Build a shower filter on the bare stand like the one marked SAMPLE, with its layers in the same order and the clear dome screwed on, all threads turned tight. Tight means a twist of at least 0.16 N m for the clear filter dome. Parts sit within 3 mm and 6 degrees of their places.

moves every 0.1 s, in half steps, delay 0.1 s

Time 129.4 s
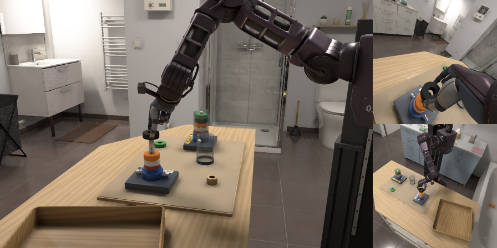C517 R474570469475597495479500598027t513512605i513563605m505538553r491535547l482535543e526483483

hold
R503500501
R503504501
R503508501
R502510499
R502510499
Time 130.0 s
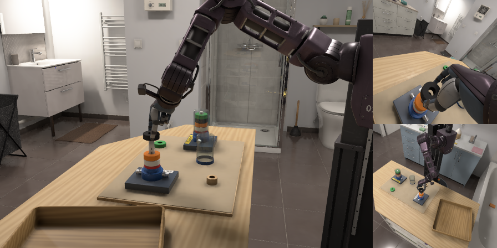C517 R474571470475597495479500598027t513512605i513563605m505538553r491535547l482535543e526483483

R504510499
R504512500
R502512499t502515498r500501500
R502510499
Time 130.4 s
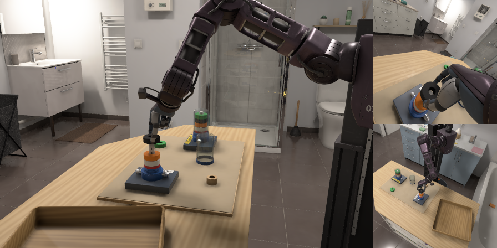C517 R475574470475597495479500598027t513512605i513563605m505538553r491535547l482535543e525485483

R502510499
R502510499
R502510499
R502510499
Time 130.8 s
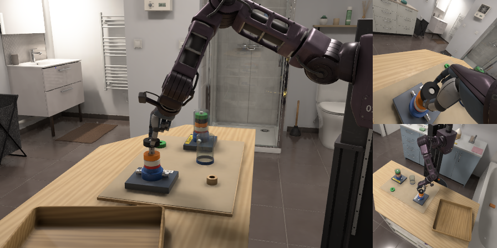C517 R474576470475597495479500598027t513512605i513563605m505538553r491536547l482535543e524486482

R502512499
R502512499
R504510499
R504508499
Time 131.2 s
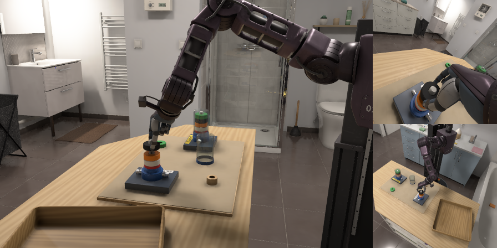C517 R474579469475597495479500598027t513512605i513563605m505538553r491536547l482535543e523488482

R502510499
R502510499
R502508499
R503504501
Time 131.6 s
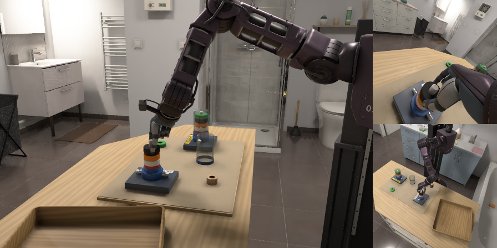C517 R475581469475597495479500598027t513512605i513563605m505538553r491536547l482535543e522490481

R503502501
hold
hold
hold
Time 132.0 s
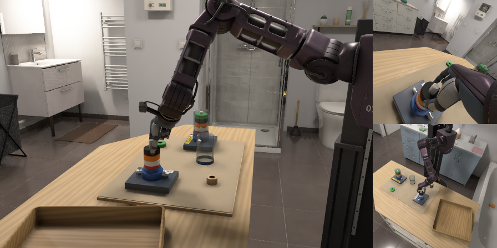C517 R475581470475597495479500598027t513512605i513563605m505538553r491536547l482535543e522490481

Rt500507499i500493499
Rt500501500i500499500
Rt500498500i500502500
R502494499t500496500i500504500
R502480499501502502500t500490500i500512500m500499502r500500501l500500501
